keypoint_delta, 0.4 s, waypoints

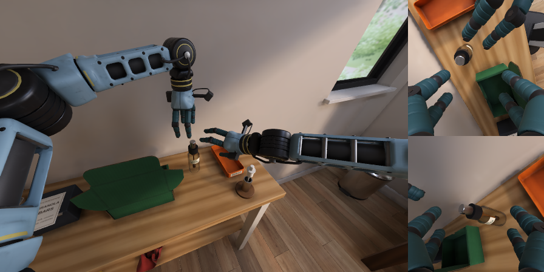R 42 333 391, -61 50 62, 68 73 8, 94, tips 19 -55 131, 19 55 131, -19 55 131, -19 -55 131. L -64 263 399, 0 100 0, -8 0 -100, 70, tips 19 43 131, 19 -43 131, -19 -43 131, -19 43 131. Base. Camera 536, 0 61 80, 100 0 0

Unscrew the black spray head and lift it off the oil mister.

R477578487476478462489435557t500500500i500500500m500500500r500500500 L507526517475501502524500500t500500500i500499500m500499500r500501499 B500500500
